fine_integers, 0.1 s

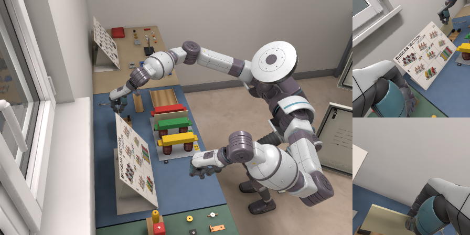R 1015 -92 164, 8 -1 -100, 98 -20 8, 0, tips 21 49 152, 26 66 154, 9 54 80. L 716 549 305, 0 0 -100, -91 42 0, 0, tips 30 -55 100, 26 -59 154, 8 -55 93. Base. Camera 988 1241 1262, -17 -73 -66, -98 21 2
101463,-9218,16377,23948,19445,854,0,2150,4911,15233,2550,6641,15415,871,5449,8031,71595,54943,30470,-16953,26435,15,0,2980,-5480,9982,2585,-5941,15351,848,-5463,9293,0,0,0

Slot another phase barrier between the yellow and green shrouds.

100515,-8749,19477,22857,20643,841,35,2537,7465,14139,2967,4115,14201,869,5517,7938,71556,54952,30461,-16951,26435,14,0,3033,-5494,9951,2573,-5909,15377,805,-5476,9294,12,-2,-1
